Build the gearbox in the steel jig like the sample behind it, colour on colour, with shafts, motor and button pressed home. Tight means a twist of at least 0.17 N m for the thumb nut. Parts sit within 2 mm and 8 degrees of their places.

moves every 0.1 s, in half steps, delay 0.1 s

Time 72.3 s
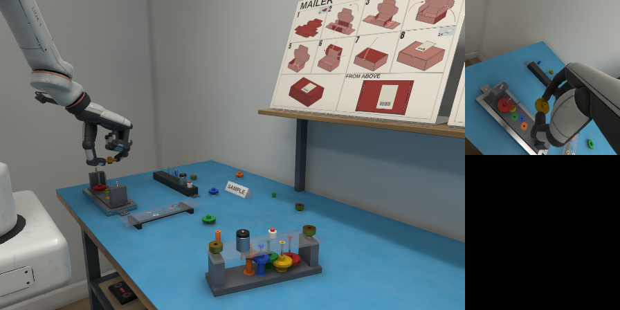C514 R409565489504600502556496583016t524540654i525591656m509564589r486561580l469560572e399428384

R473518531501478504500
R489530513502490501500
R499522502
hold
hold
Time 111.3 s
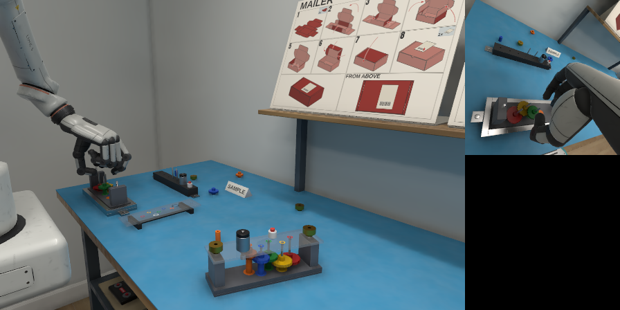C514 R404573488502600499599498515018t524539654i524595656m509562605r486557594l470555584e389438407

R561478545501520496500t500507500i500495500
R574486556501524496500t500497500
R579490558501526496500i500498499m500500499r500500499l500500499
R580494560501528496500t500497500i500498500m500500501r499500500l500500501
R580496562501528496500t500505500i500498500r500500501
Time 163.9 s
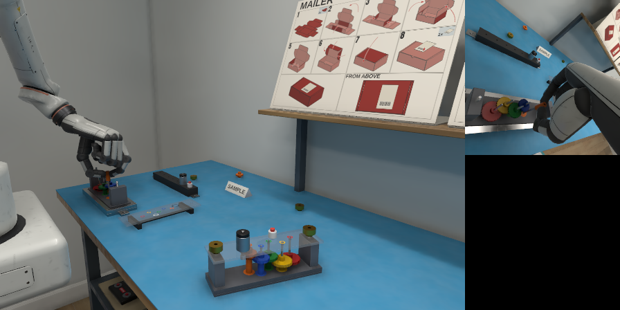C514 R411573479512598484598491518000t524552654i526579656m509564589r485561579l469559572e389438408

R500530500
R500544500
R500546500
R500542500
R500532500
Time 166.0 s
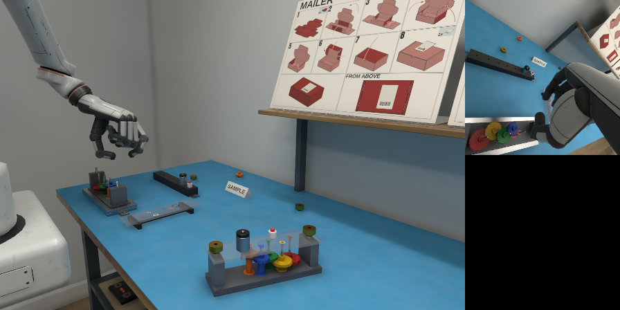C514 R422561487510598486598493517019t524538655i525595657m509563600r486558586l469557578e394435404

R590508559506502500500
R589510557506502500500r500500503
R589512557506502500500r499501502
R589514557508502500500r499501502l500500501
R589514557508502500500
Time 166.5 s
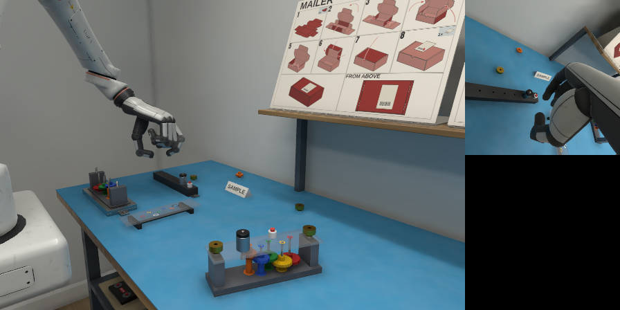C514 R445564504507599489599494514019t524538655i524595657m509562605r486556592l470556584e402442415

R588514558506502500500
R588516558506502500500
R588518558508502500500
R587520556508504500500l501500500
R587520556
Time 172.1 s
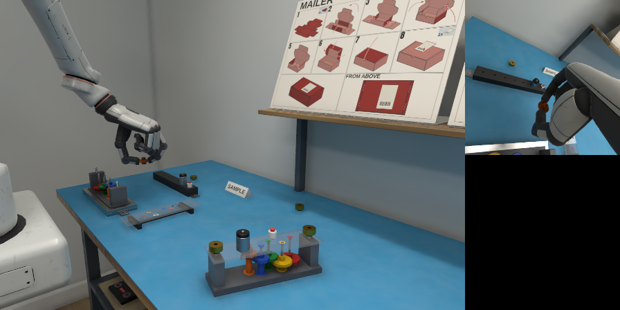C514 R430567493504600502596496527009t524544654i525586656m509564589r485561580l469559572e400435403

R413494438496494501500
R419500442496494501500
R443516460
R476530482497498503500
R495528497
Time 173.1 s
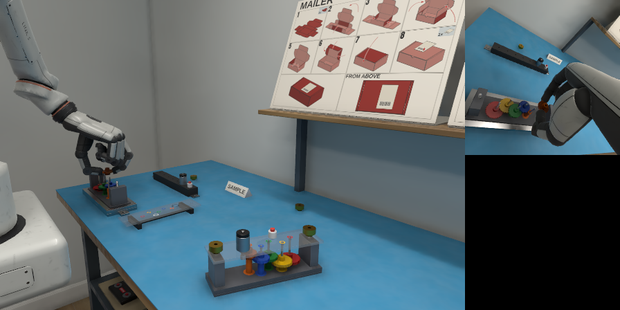C514 R411571479503600501595497532010t525544654i525586657m509564589r485561580l469559572e394431395

Rm500499503r500500502
hold
R500498500
hold
R502500499
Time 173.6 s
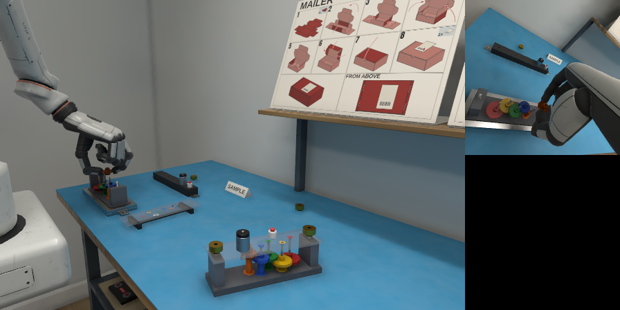C514 R411571479503600501595497532010t525544654i525586657m509563592r486560582l469558574e394431395

hold
hold
R497508503
R496518507499500498500
R498518507
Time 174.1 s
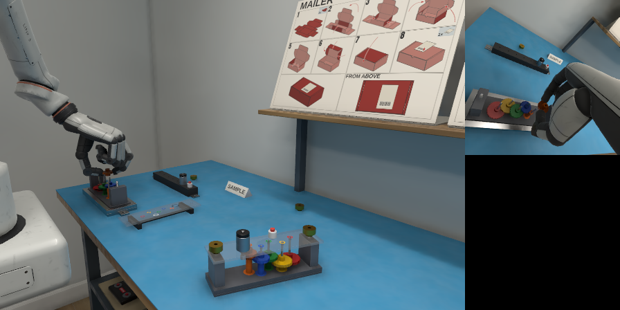C514 R410572480503600501595497532010t525544654i525586657m509563592r486560582l469558574e393432396

R499510502
R499506498
R501506498
hold
hold
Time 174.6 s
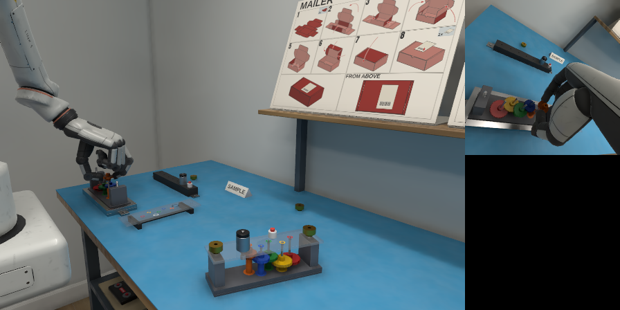C514 R410576481504600501595496532010t525544654i525586657m509563592r486560582l469558574e392433400

hold
R499512498
R500526500
R502530499
R502524499
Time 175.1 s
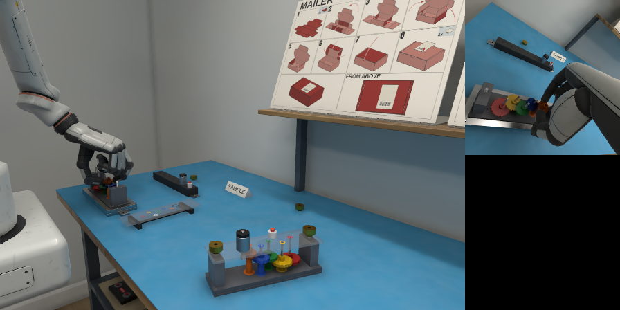C514 R410579481504600501595496532010t525544654i525586657m509563592r486560582l469558574e392435402

R501514498
hold
hold
R499498498t500503499i500497498
Rt500501500i500499500
Rt500499500i500501500
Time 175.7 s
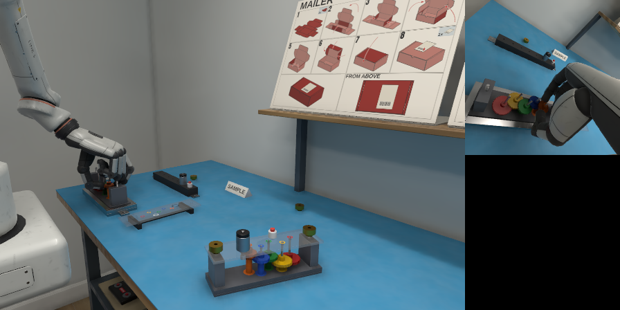C514 R410582481504600501595496532010t525544654i525587657m509563592r486560582l469558574e391436405

Rt500499500i500501500
Rt500498500i500502500
R501498498t500497500i500502500
Rt500495500i499506500m500500502r500499502l500499502
Rt499497500i499505499m500499507l500500504
Rt500499500m500500508r500499503l500500505
Rt500501500m500500508r500496505l500500504
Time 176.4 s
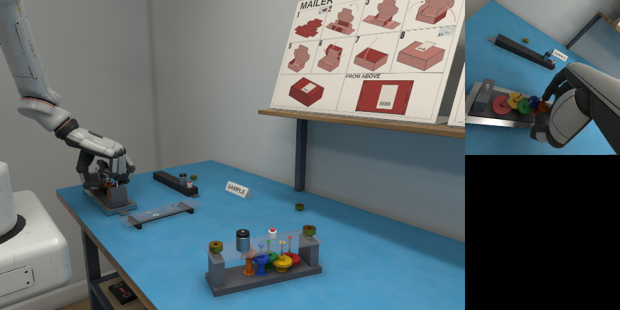C514 R410582481504600501595496532018t524538654i524593657m509562595r486559584l469558576e391436404

Rm500500506r500496506
Rl500500502
R500496500m500500502r500500503l501500502
Rr500501502
R501494498r500501502l501499501
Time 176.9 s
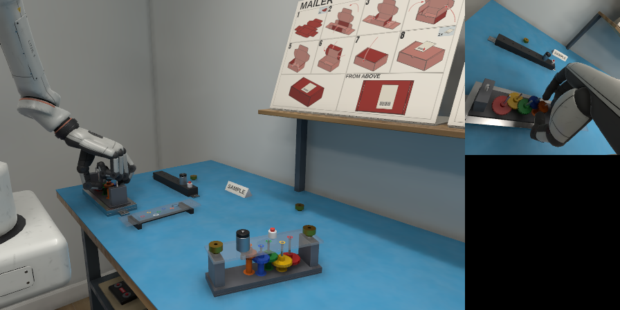C514 R410582481504600501595496532018t524539654i524594656m509562604r486555591l469558581e391436404

R501486498r500501502l500499501
R501474498r500501502l500499501
R501466498l500499501
R501468498l501499501
R500480500l501499501
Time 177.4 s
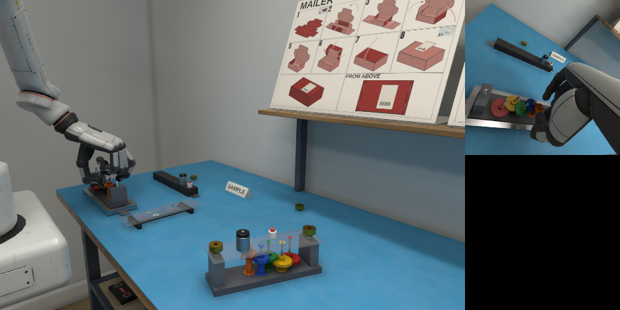C514 R410577481504600501595496532018t524539654i524594656m509562605r486557594l469556583e392434401

R500492500498500501500l501499501
hold
R501500498
hold
hold
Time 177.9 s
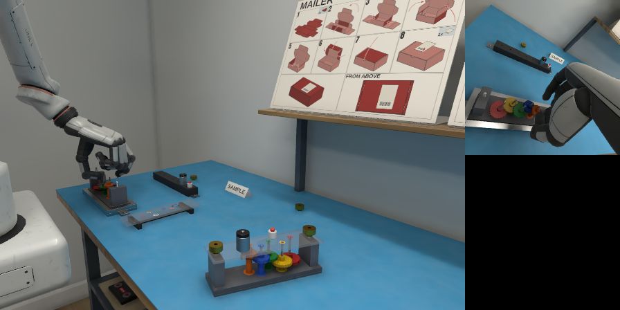C514 R410574481504600500595496532018t524539654i524594656m509562605r486557594l470555584e393433399

R497480503502496499500t500505500i501495500
R491464513501490498500
R476458538503482495500i501495500m499500501
R461470561503478495500t500502500i500495500
R466508556503482495500i500495500m500500501
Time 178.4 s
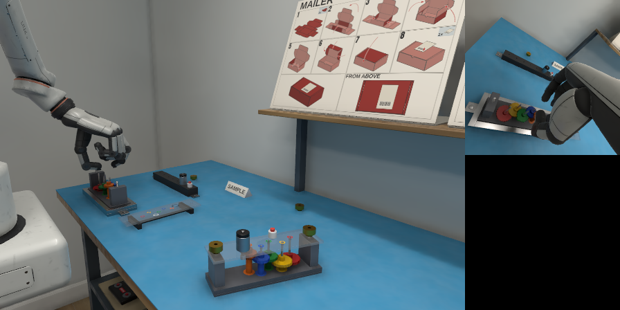C514 R407568487506600502591494541010t524544655i525589657m509562605r486557594l470555584e392432396

R479544535503486497500t500502500
R491554513t500503500
R498538501t499500500
R501520498t500501499i500497499m500500499r500500499l500500499
Rt500501500i500499500m499500500r500501500l500500501
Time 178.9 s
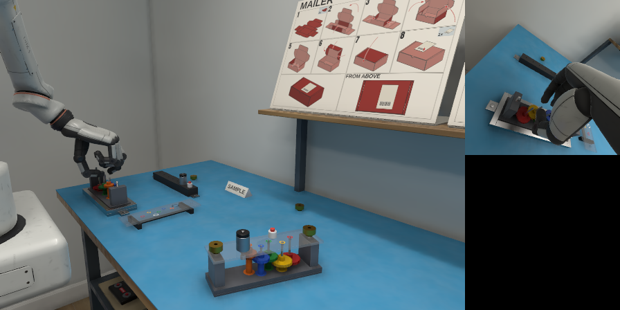C514 R402577494508600504587491548006t524546655i525585657m509562605r486557594l470555584e389437405

Ri500498499l501500500
Rt501504499i501496499m500500497r500501497l501501498
Rt500502500i500498500m500500501r500499500l501500500
Rt500504501i500496501r500499501l500500501
Rt500503501i500496501
Rt500504500i501495500
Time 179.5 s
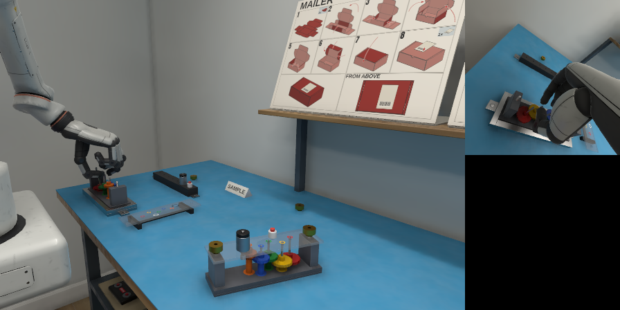C514 R403577494507600504587491548000t525550654i526582657m509561605r486557594l470555584e389437406

Rt500504500i501494500
Rt500504500
Rt500504500
R504498499t500500499i500498498
Rt500502498i500496497m500500497r500501497l500500498
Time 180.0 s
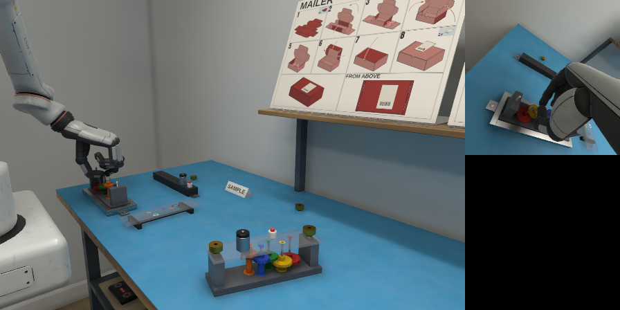C514 R403577494507600504587491548000t525555655i527576658m509561606r486557594l470556585e389437406

R504500499t501503497i501495497m500499495r500500496l501500496
Rr500500496l501501496
Rt500503499i500497499m500500495r500500496l501501496
Rm500500495r500500496l501501496
Rt500503499i500498499m500500497l500500498
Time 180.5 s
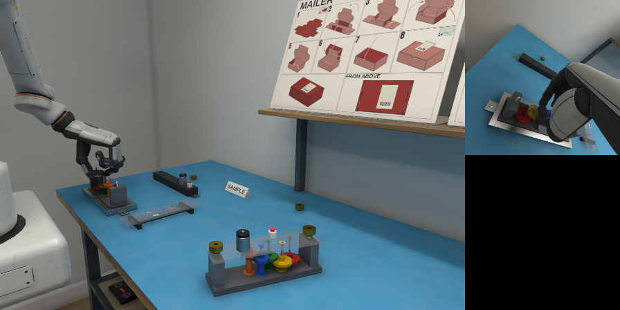C514 R403577494507600504587491548000t525555654i527574656m509561600r486557589l470556580e389437406

Rt500501500i500499500m500499502r500500501l500500501
Rt500499500i500501500m500500503r500500503
Rt500498500m500500503l500500502
Rt500498499i500502499
Rt500497500i500503500
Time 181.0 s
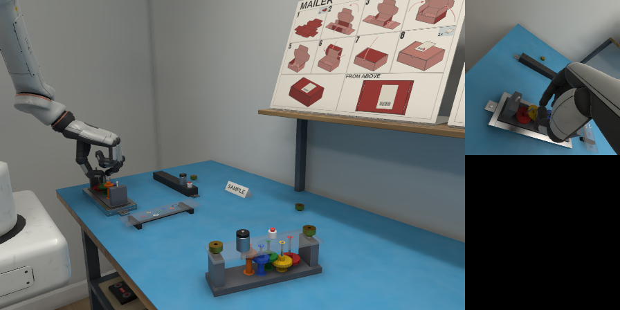C514 R403577494507600504587491548000t524553654i527575656m509560600r486557589l470557580e389437406

Rt500494500i499507500m500500501r500500501l501500501
Rt500496500i499508500m500501503r500500502l500500502
Rt500499500r500500503l500500502
Rm500501503l500500502
Rr499500502
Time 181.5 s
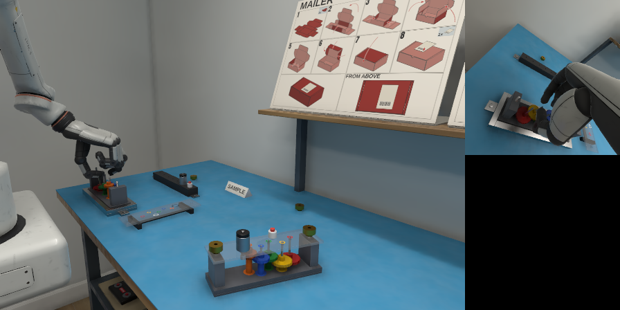C514 R403577494507600504587491548003t524549654i526584656m509561604r486557592l469556583e389437406

Rm500500502l501499502
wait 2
Rt500504501i500496501
hold
Rt500504500i500495500
Rt500504500i501494500
hold
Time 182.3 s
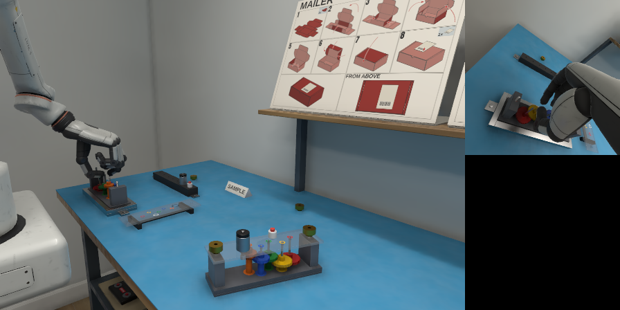C514 R403577494507600504587491548000t524553655i526581657m509561605r486557594l470555584e389437406

Rt500504500i501495500
R500498500t500500499i500499499
Rt500502498i500497498m500500498r500501498l500500499
Rt501503497i501496497m500499495r500500496l501500496
Rr500500496
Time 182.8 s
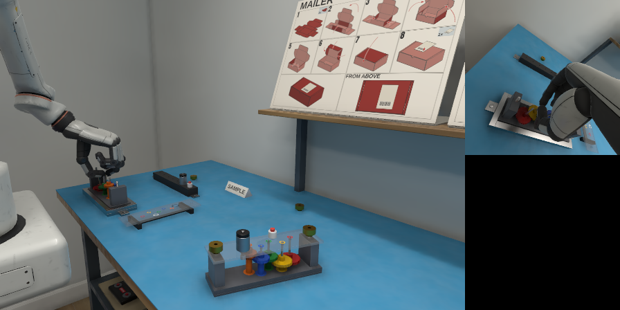C514 R403577494507600504587491548000t524555654i526576657m509561605r486557593l470556584e389437406

R499498498t501504498m500500495r500500496l501501496
Ri500497499m500500495r500500496l501501496
Rm500500495r500501496
Rt500502499i500498499m500500499r500500499l500500499
Rt501500500i501500500m500500503r500500503l500499502
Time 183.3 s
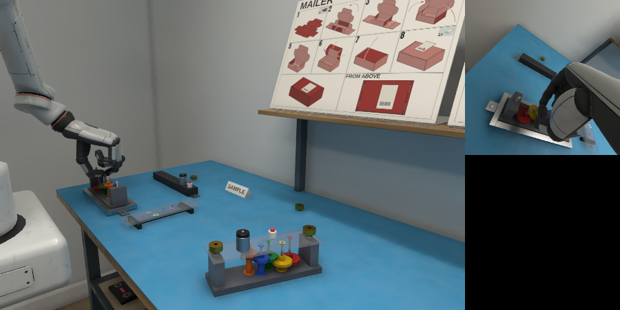C514 R403577494507600504587491548000t524556654i527575656m509561596r486557586l470557578e389437406

Rt500499500i500501500m500500503r500500503
Rt500498500i500502500m500500503
Rt500497500i500503500m500500501
Rt500497500i500503500
Rt500495500i499506500m500500502r500500502l500500502
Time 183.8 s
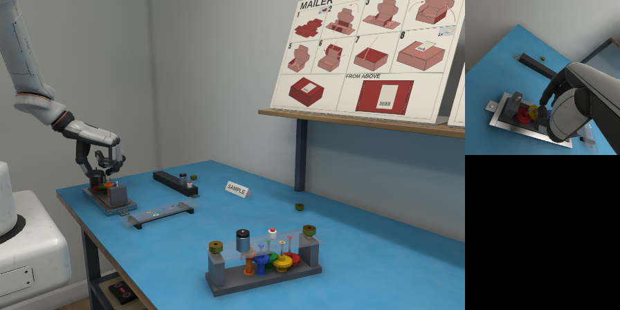C514 R403577494507600504587491548000t524553654i527578656m509561600r486557589l470556580e389437406

Ri499506500m500501504r500500503
Ri499504500m499501504l500500502
Rt500499501m499501503r500500503l501500503
hold
Ri499500500m500500501r500501502
Rm500500501l500500501
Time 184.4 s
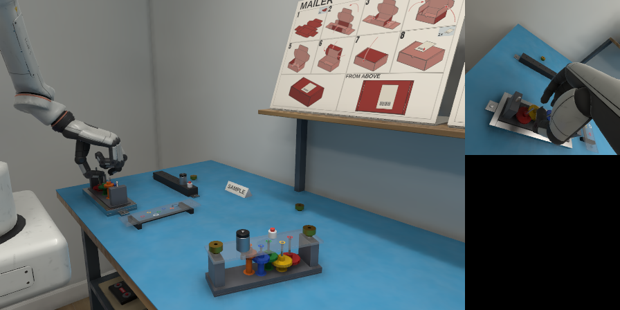C514 R403577494507600504587491548003t524549655i526584656m509562605r486557594l470556584e389437406

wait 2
R501492498
R501486498
R502482499
R502484499
R499490498
